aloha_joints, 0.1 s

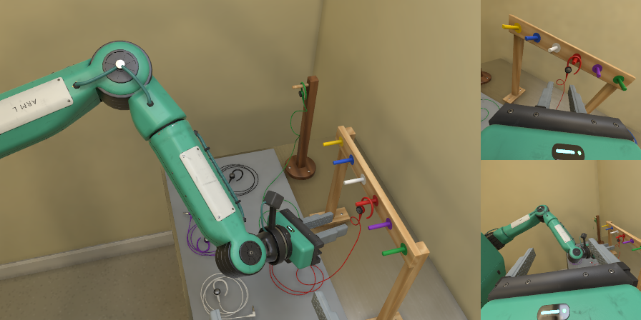R joints 53 32 -19 101 -62 74 -29, 582 -125 493, -2 99 -10, 99 0 -12, 110. L joints 101 17 -127 90 -164 76 134, 799 125 252, 95 24 -20, 28 -94 20, 31. Torso joints 782. Camera 491 -336 977, 18 67 -72, 97 -25 1
[1.755, 0.299, -2.220, 1.577, -2.858, 1.319, 2.336, 0.28, 0.932, 0.564, -0.330, 1.764, -1.090, 1.283, -0.513, 1.00, 0.782]

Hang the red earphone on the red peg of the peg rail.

[1.787, 0.331, -2.229, 1.731, -2.865, 1.428, 2.371, 0.57, 0.933, 0.564, -0.330, 1.763, -1.090, 1.283, -0.513, 1.00, 0.781]
